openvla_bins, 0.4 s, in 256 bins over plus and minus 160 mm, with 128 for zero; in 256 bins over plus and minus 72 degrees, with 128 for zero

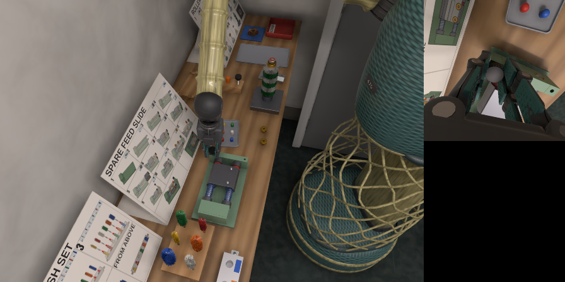R 1 30 1127, 5 58 81, 99 8 -12, 23. Base. Camera 1021, -5 -58 -82

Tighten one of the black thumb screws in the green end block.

128 128 128 132 173 193 30 128 128 128
